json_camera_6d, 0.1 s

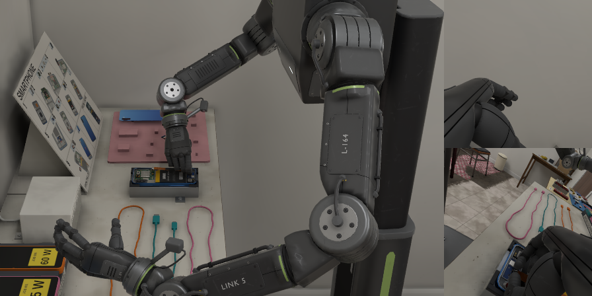R -80 60 1831, 18 88 44, 4 44 -90, 1, tips 14 28 91, 15 47 92, 5 36 58, -8 34 51, -18 34 47. L -226 130 1255, -42 -59 69, 85 0 52, 81, tips 13 10 103, 18 -89 104, 3 -89 105, -11 -90 102, -24 -88 86. Base. Camera 971, 3 -88 -48
{"right": {"position": [-0.080, 0.060, 1.831], "rotation": [0.983, -0.179, -0.040, 0.044, 0.442, -0.896], "gripper": 0.001, "thumb": [0.014, 0.028, 0.091], "index": [0.015, 0.047, 0.092], "middle": [0.005, 0.036, 0.058], "ring": [-0.008, 0.034, 0.051], "little": [-0.018, 0.034, 0.047]}, "left": {"position": [-0.226, 0.130, 1.255], "rotation": [0.309, -0.809, -0.501, 0.852, 0.001, 0.524], "gripper": 0.081, "thumb": [0.013, 0.010, 0.103], "index": [0.018, -0.089, 0.104], "middle": [0.003, -0.089, 0.105], "ring": [-0.011, -0.090, 0.102], "little": [-0.024, -0.088, 0.086]}, "base": [0.000, 0.000, 0.000]}

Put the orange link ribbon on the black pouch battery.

{"right": {"position": [-0.081, 0.063, 1.833], "rotation": [0.983, -0.178, -0.041, 0.043, 0.443, -0.895], "gripper": 0.000, "thumb": [0.015, 0.032, 0.089], "index": [0.016, 0.045, 0.090], "middle": [0.005, 0.036, 0.058], "ring": [-0.008, 0.035, 0.051], "little": [-0.018, 0.034, 0.047]}, "left": {"position": [-0.226, 0.130, 1.255], "rotation": [0.309, -0.809, -0.501, 0.852, 0.001, 0.524], "gripper": 0.081, "thumb": [0.013, 0.010, 0.103], "index": [0.018, -0.089, 0.104], "middle": [0.003, -0.089, 0.105], "ring": [-0.011, -0.090, 0.102], "little": [-0.024, -0.088, 0.086]}, "base": [0.000, 0.000, 0.000]}
